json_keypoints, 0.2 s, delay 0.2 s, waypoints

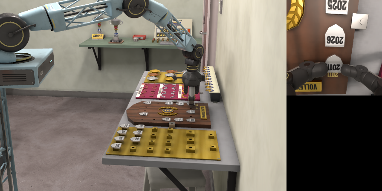R 840 398 28, 1 5 -100, 18 98 6, 23, tips 0 -24 158, 30 124 157, 0 22 159, -30 125 157. Base. Camera 469 -1408 651, 6 95 -30, 100 -7 0
{"arm": {"points": [838.2, 391.6, 147.4, 835.8, 377.0, 26.3, 843.7, 419.2, 28.8], "thumb": [0.0, -24.2, 157.7], "index": [30.3, 124.3, 157.4], "middle": [0.0, 22.1, 159.4], "ring": [-30.3, 124.6, 157.1]}, "base": [0.0, 0.0, 0.000]}

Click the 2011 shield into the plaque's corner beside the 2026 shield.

{"arm": {"points": [838.3, 391.1, 140.1, 836.4, 379.3, 19.3, 843.3, 416.0, 21.4], "thumb": [0.0, -23.2, 158.2], "index": [30.3, 124.6, 156.1], "middle": [0.0, 18.0, 159.8], "ring": [-30.3, 124.6, 156.1]}, "base": [0.8, 0.0, 0.000]}
